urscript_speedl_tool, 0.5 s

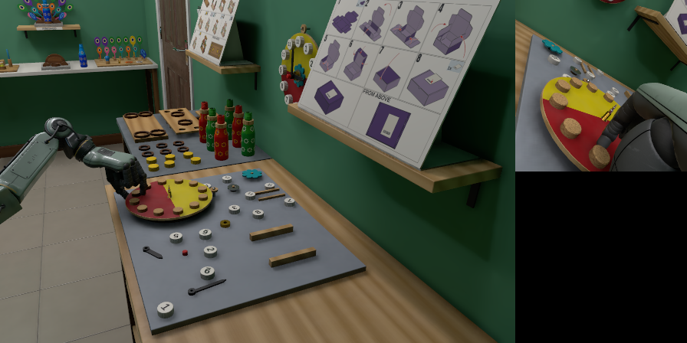R -355 562 1071, 31 95 -4, 94 -32 -9, 20, tips 20 30 148, 20 83 150, 8 54 76, -13 51 67. Base. Camera 610, 1 42 91, 100 -2 0

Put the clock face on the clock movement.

speedl(in_tool([0.001, 0.001, 0.000, 0.01, 0.00, 0.00]), a=5)
rq_move(203)
set_thumb([-0.003, -0.060, 0.017])
set_index([-0.009, 0.061, 0.018])
set_middle([0.000, 0.000, 0.000])
set_ring([0.000, 0.000, 0.000])
set_base([0.000, 0.000, 0.000])
